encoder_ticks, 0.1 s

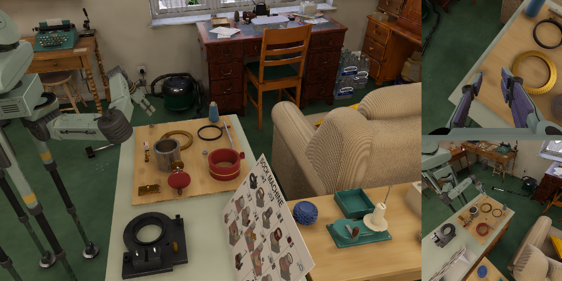R joints 39 99 -76 135 -98 81 63, 605 226 149, 38 26 -89, 57 -82 0, 38. Torso joints 611. Base. Camera 720 -1187 942, 11 80 -59, 98 -17 -5
2496,3175,1188,3579,935,2969,2765,38,611,0,0,2048

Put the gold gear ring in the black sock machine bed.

2498,3164,1173,3535,954,2979,2819,38,611,0,0,2048
